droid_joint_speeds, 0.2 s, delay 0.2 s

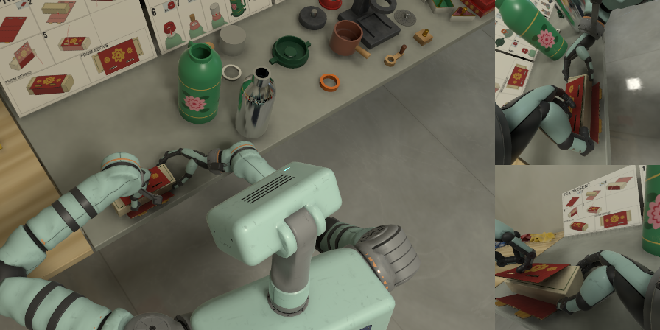R joints 42 12 -18 100 66 -65 61, 555 55 24, -16 85 -50, 98 19 0, 57, tips 14 4 105, 18 73 105, 4 74 105. L joints 79 65 -54 120 101 -94 65, 496 143 66, -21 15 -97, -79 55 26, 25, tips 13 -13 90, 13 -65 91, 5 -37 63. Torso joints 121. Base. Camera -34 240 1150, 42 -30 -86, -41 -91 11

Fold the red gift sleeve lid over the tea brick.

[-0.09, 0.12, -0.14, 0.14, -0.16, 0.24, 0.02, 0.13, -0.002, -0.035, 0.000, 0.000, 0.035, 0.000, 0.000, 0.033, 0.000, 0.00, 0.00, 0.00, 0.00, 0.00, 0.00, 0.00, 0.69, 0.000, 0.000, 0.000, 0.000, 0.000, 0.000, 0.000, 0.000, 0.000, -0.001, 0.000, 0.000, 0.00]
